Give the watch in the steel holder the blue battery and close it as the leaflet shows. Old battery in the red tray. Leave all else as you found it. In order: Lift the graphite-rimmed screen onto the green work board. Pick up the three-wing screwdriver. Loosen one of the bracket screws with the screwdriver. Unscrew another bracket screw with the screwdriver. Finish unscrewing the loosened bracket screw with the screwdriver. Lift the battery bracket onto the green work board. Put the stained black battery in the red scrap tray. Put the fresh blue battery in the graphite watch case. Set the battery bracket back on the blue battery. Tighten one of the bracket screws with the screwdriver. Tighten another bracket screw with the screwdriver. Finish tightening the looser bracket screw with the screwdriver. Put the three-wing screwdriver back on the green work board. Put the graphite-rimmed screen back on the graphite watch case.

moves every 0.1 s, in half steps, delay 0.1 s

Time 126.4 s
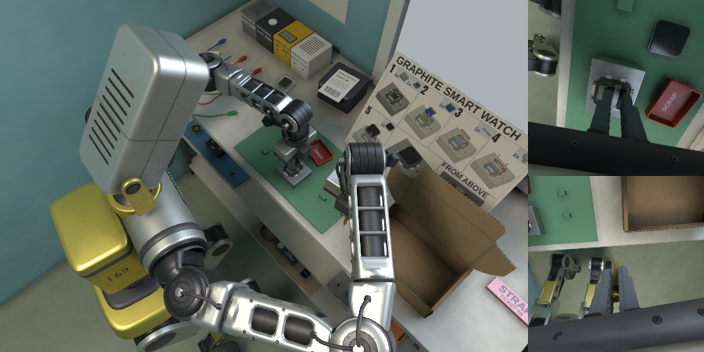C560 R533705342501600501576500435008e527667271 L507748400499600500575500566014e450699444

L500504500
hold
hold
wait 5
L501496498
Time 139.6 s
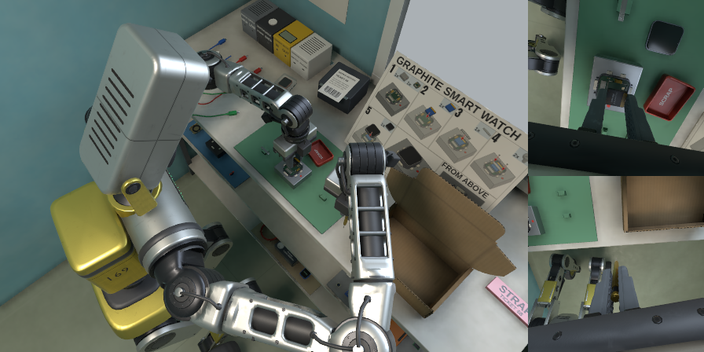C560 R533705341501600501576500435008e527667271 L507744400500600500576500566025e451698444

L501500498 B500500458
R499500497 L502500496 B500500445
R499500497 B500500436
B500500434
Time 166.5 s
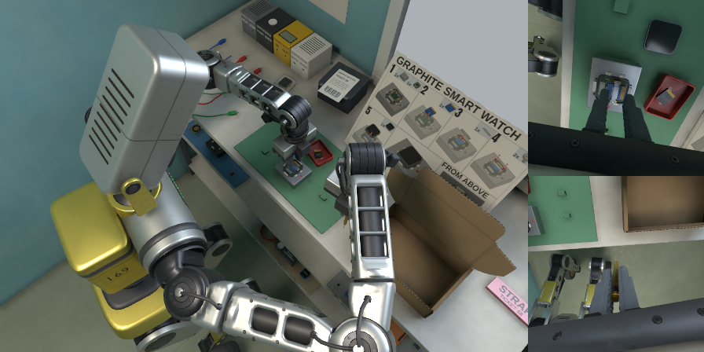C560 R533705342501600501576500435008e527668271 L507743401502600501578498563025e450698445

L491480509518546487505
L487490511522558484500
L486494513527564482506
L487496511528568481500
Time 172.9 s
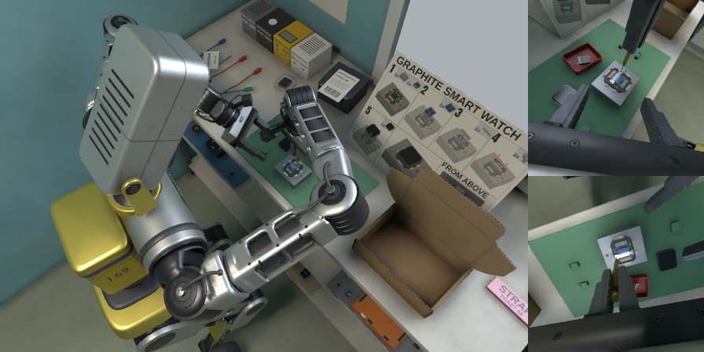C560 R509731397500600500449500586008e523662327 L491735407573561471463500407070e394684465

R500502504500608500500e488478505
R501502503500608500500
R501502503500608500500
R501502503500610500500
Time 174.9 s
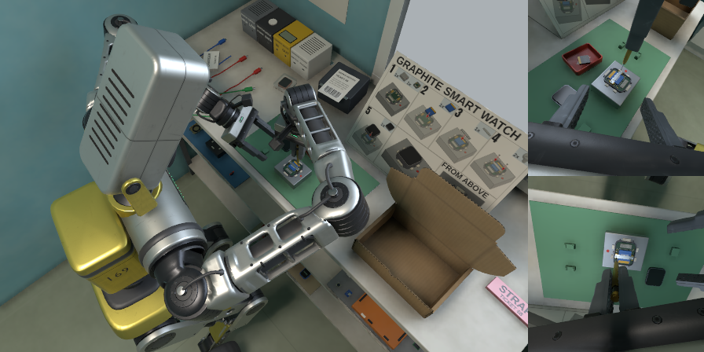C560 R509730397500600500408500539008e524665327 L491735407573561471463500407070e395684465

R504500500500392500500
R502500501500392500500
R502500501500390500500e503510499
R501500503500390500500
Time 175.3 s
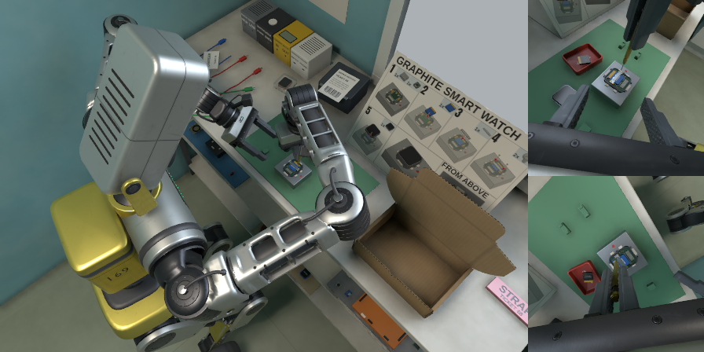C560 R510730397500600500408500461008e525668326 L491735407573561471463500407070e395684465

R504500502500392500500
R504500502499392502500
R503500504499390502500
R500500504500390500500
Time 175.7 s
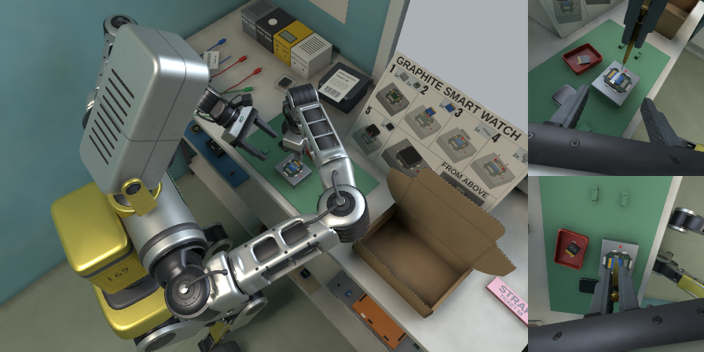C560 R510730397500600500464500407008e526671326 L491735407573561471463500407070e394684465

R500500504500392500500e500504500
R498500504500392500500
R498500504500392500500
R497502501500390500500
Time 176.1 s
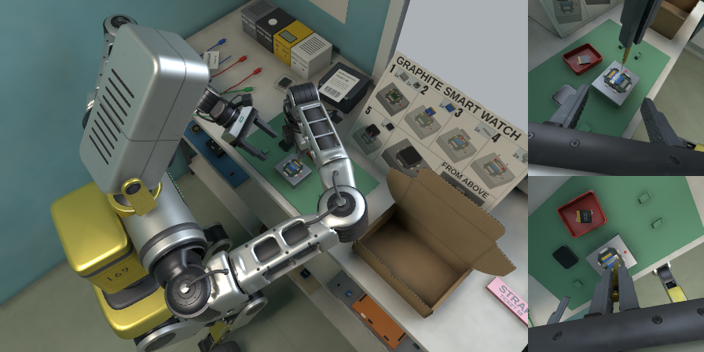C560 R510730398500600500543500409008e526673327 L491735407573561471463500407070e394684465

R497500501500390500500
R497500501500392500500
R493500505500400500500
R479500523500436500500
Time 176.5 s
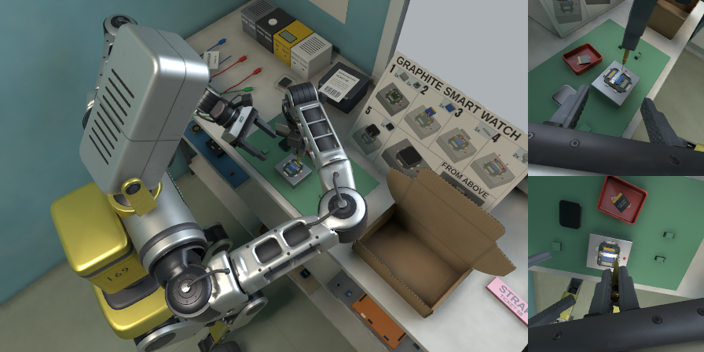C560 R510730398500600500595500468008e526675328 L491735407573561471463500407070e394684465

R465500541500476500500
R472500533
hold
hold
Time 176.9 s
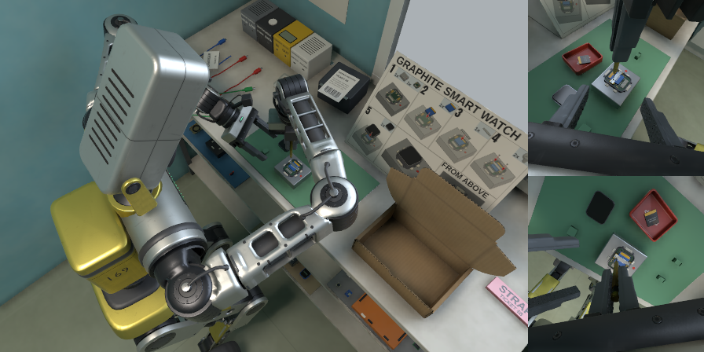C560 R504730404500600499600500496008e522676334 L491735407573561471463500407070e395684465

hold
hold
hold
R500500500500498500500
hold
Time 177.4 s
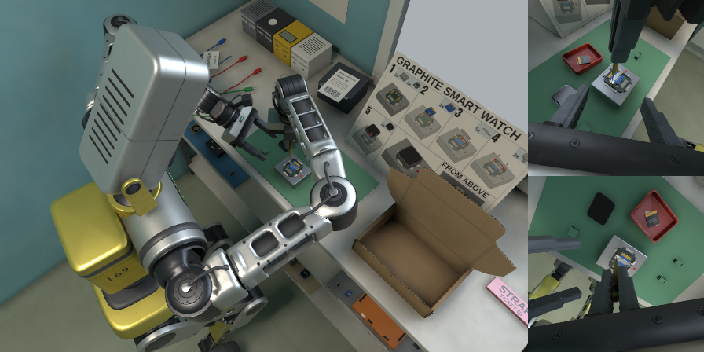C560 R504730404500600500600500496008e522676334 L491735407573561471463500407070e395684465

R500500500500500500500
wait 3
R500502500
hold
R500504500
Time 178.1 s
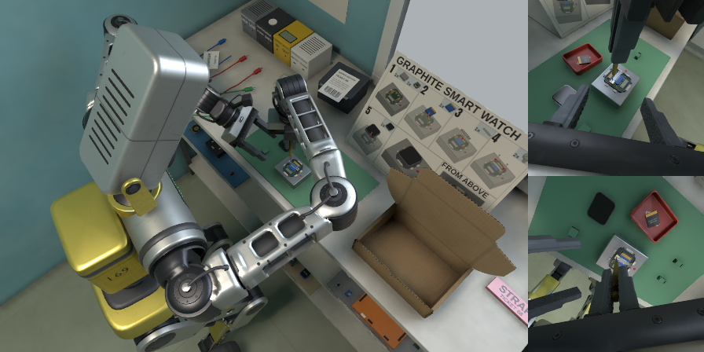C560 R504730404500600500600500496008e522676334 L491735407573561471463500407070e395684465

R500504500
R500504500
hold
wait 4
R501502498500544500500
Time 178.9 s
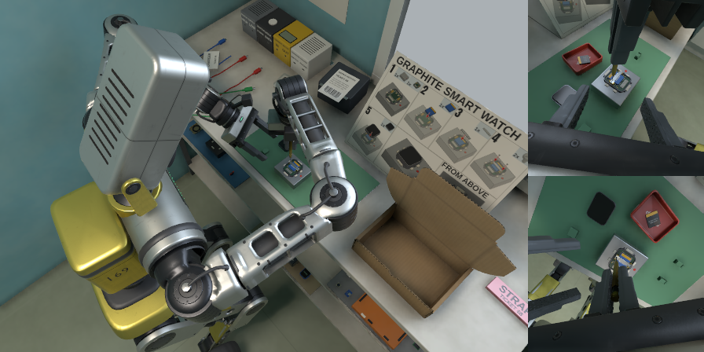C560 R504731404500600500600500496008e522676334 L491735407573561471463500407070e395684465

R503502499500588500500e500486496
R504502497500608500500
R504502497500608500500
R504502497500608500500
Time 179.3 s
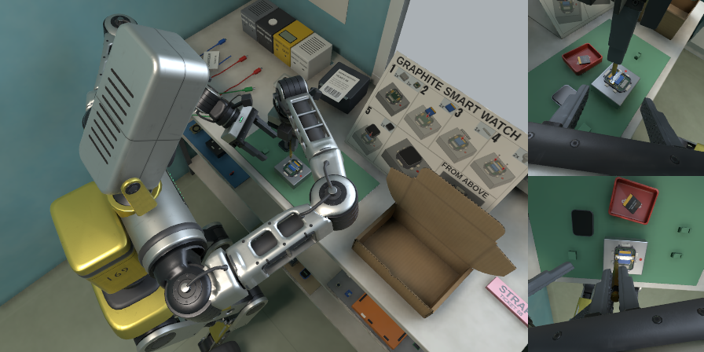C560 R505731404500600500579500439008e522674334 L491735407573561471463500407070e395684465

R502502496500608500500
R502502496500610500500
R500502496500610500500
R500502496500608500500
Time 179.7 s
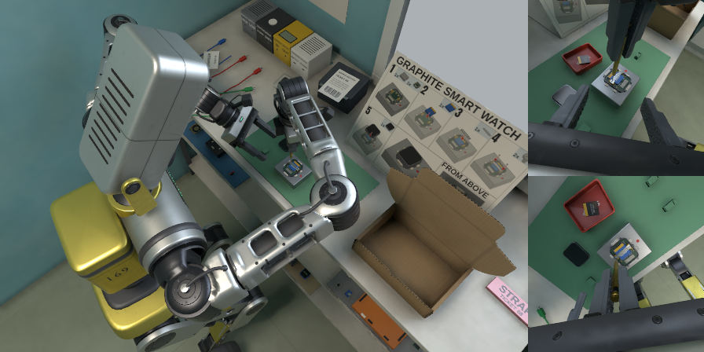C560 R505731403500600500511500401008e523673333 L491735407573561471463500407070e395684465

R499502497500608500500
R499502497499608502500
R497502496500608500500e496482498
R497502496500608500500
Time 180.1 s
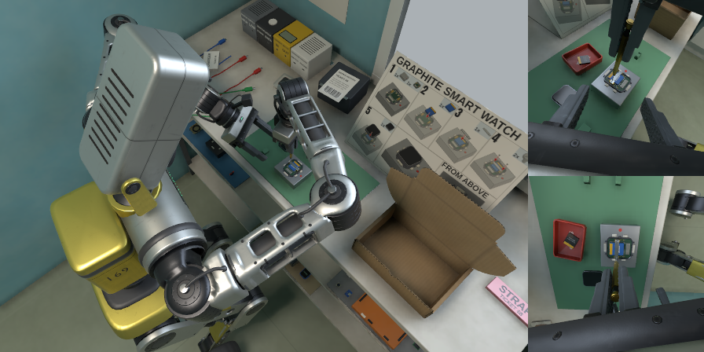C560 R505731403500600500437500423008e523671332 L491735407573561471463500407070e395684465

R496502500498608499500
R498502499499610502500
R497502501500610500500
R497502501500608500500
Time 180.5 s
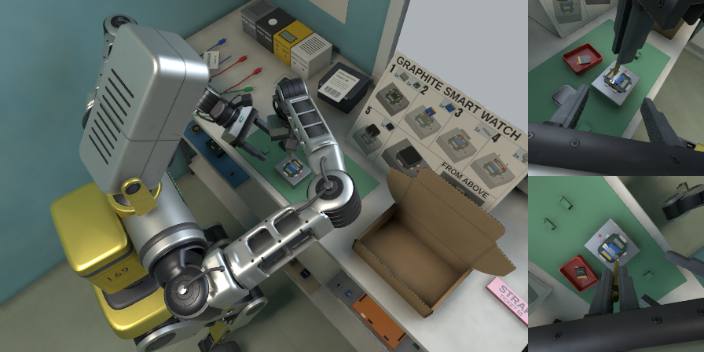C560 R505731402499600500400499492008e522668332 L491735407573561471463500407070e395684465

R496502503498608499500
R497502501500608500500
R499502502500608500500e491480504
R499502502500608500500
